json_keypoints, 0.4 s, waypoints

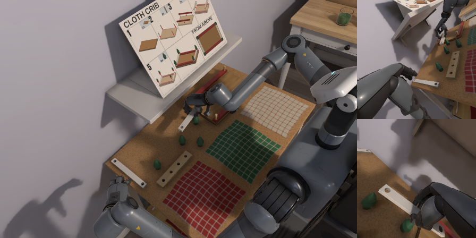R 596 8 98, 14 3 -99, 97 18 14, 19, tips 17 30 123, 25 65 124, 6 66 124, -14 42 57. L 483 487 147, 21 -16 -97, -77 58 -26, 96, tips 17 13 122, 29 -106 123, 6 -107 125, -18 -107 121. Base. Camera 15 584 1058, 49 -41 -77, -72 -69 -9
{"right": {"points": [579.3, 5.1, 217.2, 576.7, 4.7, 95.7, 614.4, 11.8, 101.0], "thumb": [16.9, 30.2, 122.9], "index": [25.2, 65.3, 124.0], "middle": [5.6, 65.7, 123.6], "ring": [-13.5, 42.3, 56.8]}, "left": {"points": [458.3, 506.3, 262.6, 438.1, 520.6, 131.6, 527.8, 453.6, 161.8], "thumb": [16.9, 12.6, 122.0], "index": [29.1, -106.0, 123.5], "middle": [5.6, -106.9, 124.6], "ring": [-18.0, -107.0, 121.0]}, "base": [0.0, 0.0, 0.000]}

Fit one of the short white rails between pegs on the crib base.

{"right": {"points": [559.1, -155.9, 221.1, 556.9, -158.6, 100.5, 576.0, -144.3, 102.2], "thumb": [19.0, 48.3, 117.0], "index": [24.4, 55.3, 121.2], "middle": [5.6, 57.8, 120.8], "ring": [-13.3, 41.5, 57.3]}, "left": {"points": [458.2, 505.9, 262.8, 438.0, 520.5, 131.8, 527.8, 453.5, 161.9]}, "base": [0.2, 0.0, 0.000]}
